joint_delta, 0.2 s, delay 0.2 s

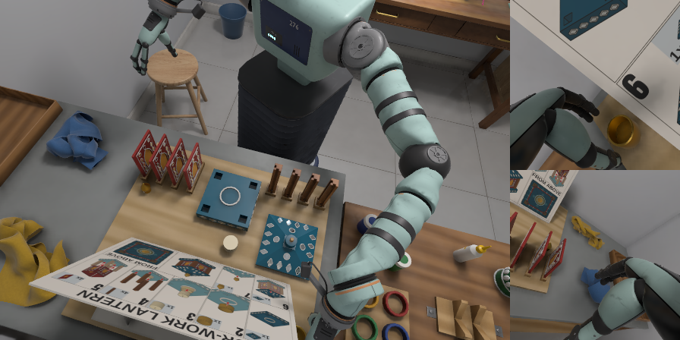R joints 104 70 -66 131 -139 108 -129, 451 -134 1052, 0 0 -100, 100 0 0, 81, tips 13 -10 103, 18 89 104, 3 90 105. L joints 59 76 -48 63 87 -60 44, 623 552 878, 0 -1 -100, -93 -38 0, 55, tips 13 -5 105, 18 -73 106, 3 -73 105. Torso joints 195. Base. Camera 721 430 1543, -40 -30 -87, -70 71 7

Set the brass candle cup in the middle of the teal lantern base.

L504466496467473521493500t500500500i500500500m500500500
